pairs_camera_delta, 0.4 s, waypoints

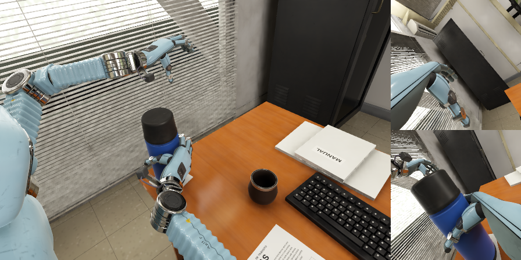R -104 63 711, -73 -6 68, 59 -56 58, 101, tips 15 31 127, 25 148 127, 6 150 126, -11 149 122, -28 143 106. L -54 -233 806, 40 42 82, -50 85 -19, 108, tips 16 -23 126, 25 -156 128, 7 -155 127, -12 -156 122, -28 -155 103. Camera 618, -9 -79 -61

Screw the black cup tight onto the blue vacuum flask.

R: position x=+1 y=+1 z=+1 rotation rx=-0.3 ry=-0.1 rz=+0.4 grip=-4 thumb thumb_x=+0 thumb_y=-1 thumb_z=+1 index index_x=+0 index_y=+1 index_z=+0 middle middle_x=+0 middle_y=+1 middle_z=+0 ring ring_x=+0 ring_y=+1 ring_z=+0 little little_x=+0 little_y=+1 little_z=+0 | L: position x=+0 y=+0 z=+0 rotation rx=-0.1 ry=-0.3 rz=+0.1 thumb thumb_x=+0 thumb_y=+1 thumb_z=+0 index index_x=+0 index_y=-1 index_z=+0 middle middle_x=+0 middle_y=+0 middle_z=+0 ring ring_x=+0 ring_y=+1 ring_z=+0 little little_x=+0 little_y=+0 little_z=+0
